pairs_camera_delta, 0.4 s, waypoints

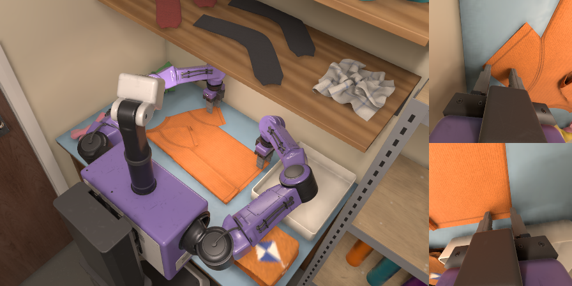R 199 75 1474, -4 65 76, 67 -55 50, 42. L -6 -162 1664, -4 65 76, -64 56 -52, 42. Base. Camera 1189, 4 -64 -76

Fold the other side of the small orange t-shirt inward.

R: position x=+0 y=+6 z=+8 rotation rx=+0.1 ry=+0.1 rz=-0.1 | L: position x=+0 y=+6 z=+8 rotation rx=+0.2 ry=+0.0 rz=+0.0 | base forward=+0 left=+0 turn_left=+0.0
